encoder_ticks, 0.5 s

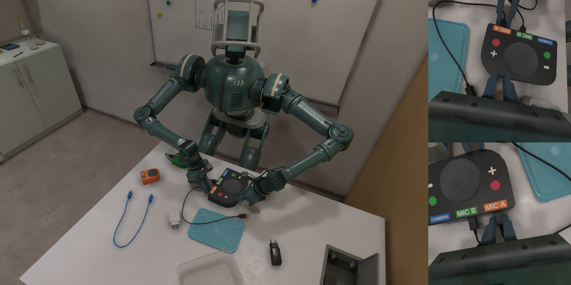R joints 65 17 -83 94 -108 66 -13, 424 70 24, 2 42 -91, 100 -5 0, 15. L joints 76 66 -96 103 -66 56 -69, 416 222 44, -3 -57 -82, -100 5 1, 15. Torso joints 241. Base. Camera 1087 402 907, -70 -32 -64, -44 90 3
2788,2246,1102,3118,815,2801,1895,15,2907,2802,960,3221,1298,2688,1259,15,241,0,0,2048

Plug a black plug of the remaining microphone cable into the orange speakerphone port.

2788,2247,1103,3118,816,2802,1893,27,2903,2799,956,3220,1291,2680,1261,14,241,0,0,2048
